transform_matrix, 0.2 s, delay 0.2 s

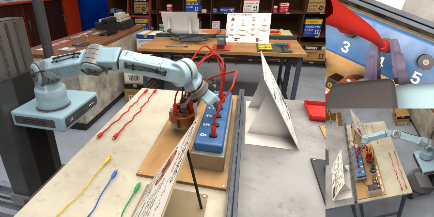R 863 -83 154, 58 35 -74, 53 -85 2, 14. Base. Camera 943 -998 575, -27 86 -43, 96 29 -3
matrix: 0.620 0.530 0.579 0.863 0.400 -0.848 0.348 -0.083 0.675 0.016 -0.737 0.154; gripper: 0.014
base: 0.000 0.000 0.000

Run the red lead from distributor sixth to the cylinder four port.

matrix: 0.620 0.530 0.579 0.863 0.400 -0.848 0.348 -0.083 0.675 0.016 -0.737 0.132; gripper: 0.000
